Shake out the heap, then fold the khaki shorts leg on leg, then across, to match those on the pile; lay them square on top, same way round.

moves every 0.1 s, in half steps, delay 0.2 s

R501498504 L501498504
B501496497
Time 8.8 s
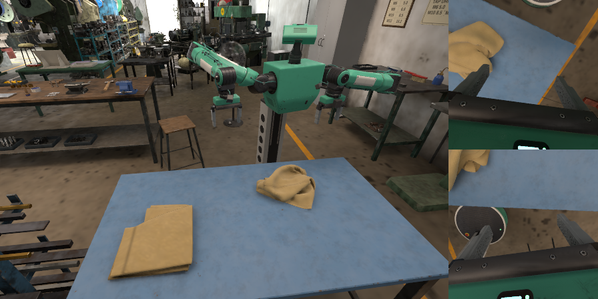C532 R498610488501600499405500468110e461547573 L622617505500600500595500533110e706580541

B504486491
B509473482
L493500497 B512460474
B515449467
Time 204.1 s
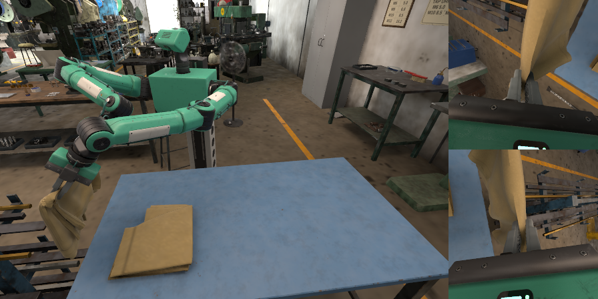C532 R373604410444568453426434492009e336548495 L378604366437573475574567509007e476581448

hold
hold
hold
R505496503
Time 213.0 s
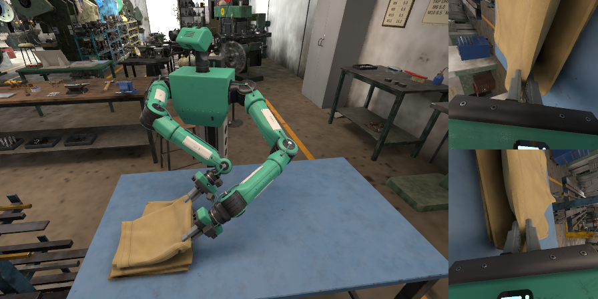C532 R452667418428550451446416494009e416595477 L456668374420554473554584506007e559630461

hold
hold
hold
L498496502
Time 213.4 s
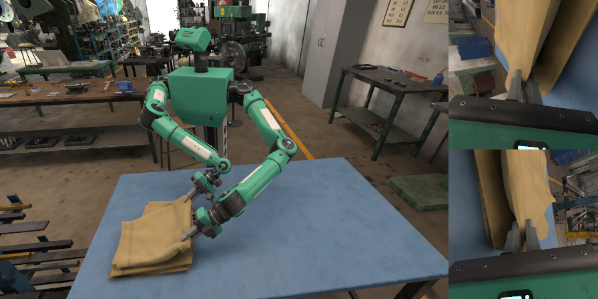C532 R453667418428549451446416494009e417595477 L457668374420554473554584506007e560630461

hold
hold
hold
R500502502 L498502502
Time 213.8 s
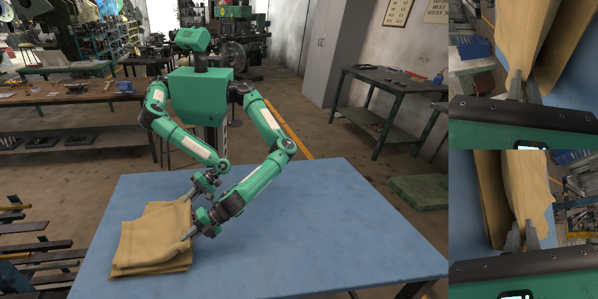C532 R453667418428549451446416494009e417595477 L457668374420554473554584506007e560630461

R503506504 L501506504
R505510505 L503512504500500502500
R505514505500500502500 L505514503
R505514503 L505514503
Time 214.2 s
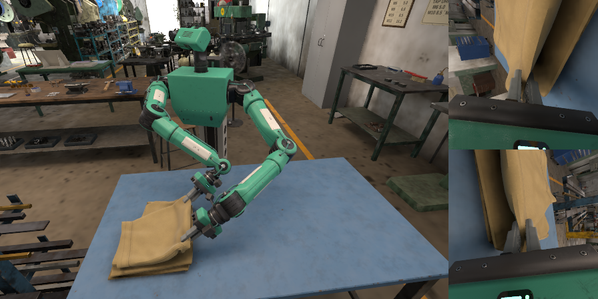C532 R453668418428550451446416494009e418596477 L457669374420554473554584506007e560631462

R505512503e507526503 L504510501498500502500
R503508504e500528502 L502508502
R501508504e498526502 L501506504
Re500520500
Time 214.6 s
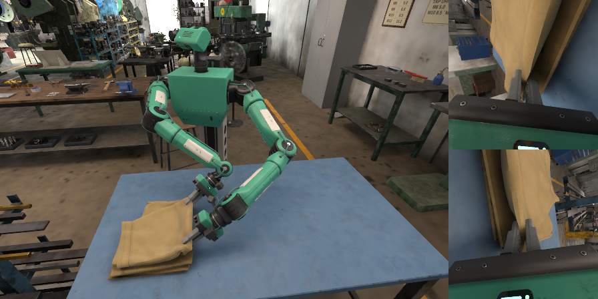C532 R455671418428549451447416494009e419600478 L459672374419552473553585506007e560633463

R499500504
L498498502
hold
hold
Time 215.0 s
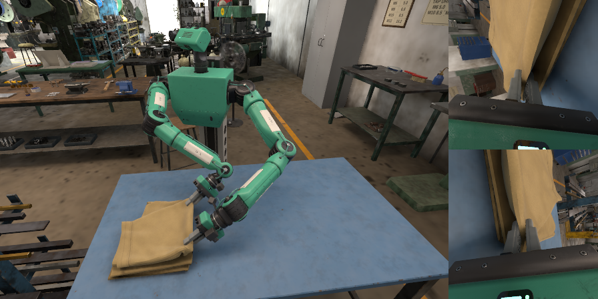C532 R455672418428549451447416494009e418602478 L459673374419552473553585506007e560634463

hold
R498498502500500502516 L498498502500500500518
hold
hold
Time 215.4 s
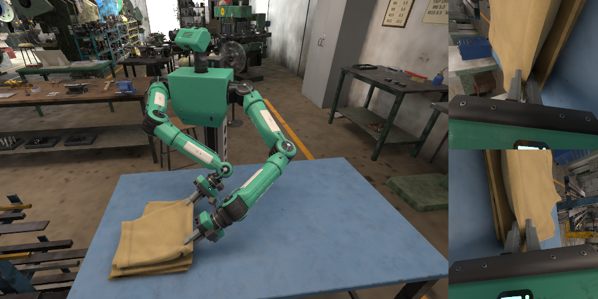C532 R455672418428549451447415494009e418602478 L459673374419552473553585506016e560634463

hold
R501496504 L501494504
R505492507 L507490505
R512488512500500498503 L516486507500500498503
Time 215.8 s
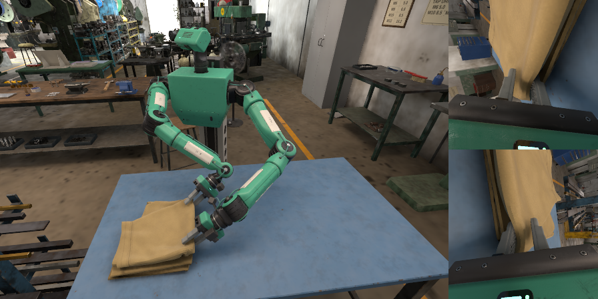C532 R455672419428549451447415494025e418602478 L459673374419552473553585506025e560634463

R519484517499500496500 L522484510
R524482520499500494500 L527480511501500496500
R526480522501500492500 L527478513501500492500
R522480520501500492500 L527476511500500490500
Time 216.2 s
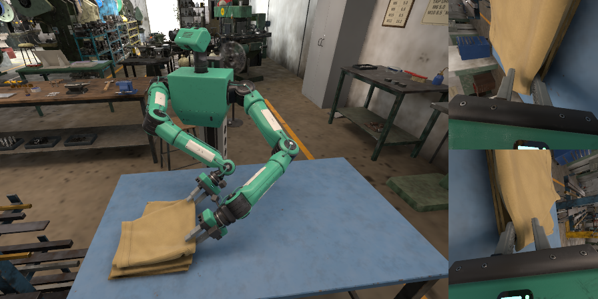C532 R459669421429550451445416494028e419601478 L463670376420554473554584506028e564632464

R519478517501500492500 L522476510500502490500
R512480512501500492500 L516480507501502492500
L507488505501500496503
L501494504
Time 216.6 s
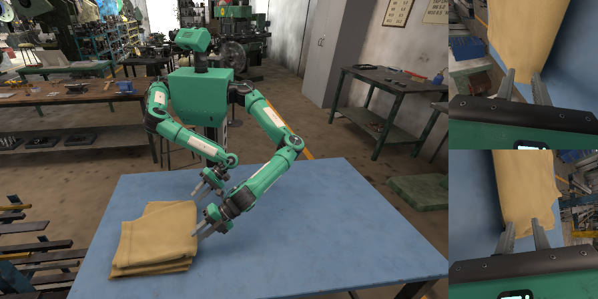C532 R463666424432555451441420493028e419599477 L468666377423559474560580506028e569627464

hold
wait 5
R500498502
hold
hold
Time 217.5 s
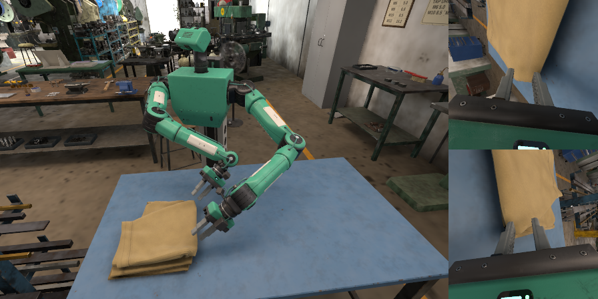C532 R463665424432555451440420493028e419599477 L469666377424559474560580507031e569627464

hold
R496488503503502495505e496492499 L503490506502502498503
R494476501506504489513e483480497 L510480510501506496511
R487460498507506482500 L519468515503510493500
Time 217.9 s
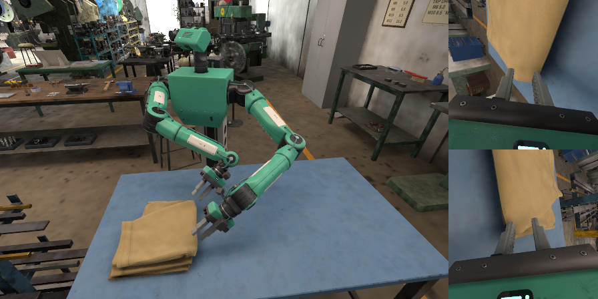C532 R463665424433556452439421493032e419598477 L469665378424560475560579507035e569626464

R484452499510508480508 L524464520505512493507
R479446498512510477500 L526460520505512493500
R477448496512510475508 L526462520506514491508
R475448495512508475500 L526462520506514491500
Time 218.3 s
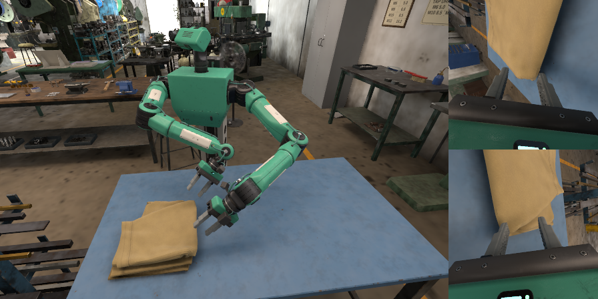C532 R461656424439568460428431491049e410592476 L474659381425564482564576504049e572622464

R475450495512508475506 L526462520506514491506
R473450497512508477500 L528464521504514491500
R471450497514506477505e452478503 L528464521504514491505
R469450496514504477500 L530464521506512491500
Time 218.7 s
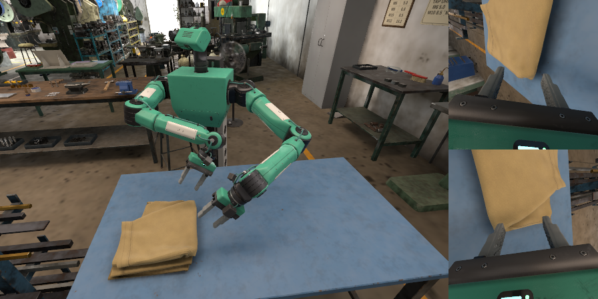C532 R456646422450581469417445491063e398588476 L479652384428569492569572500063e574617464

R464452494514504475505 L528464519507512493506
R460454493514504475500 L528466521507514493500
R458454492514504477505 L528466521506514491505
R456454494514504477500 L528466521504512491500
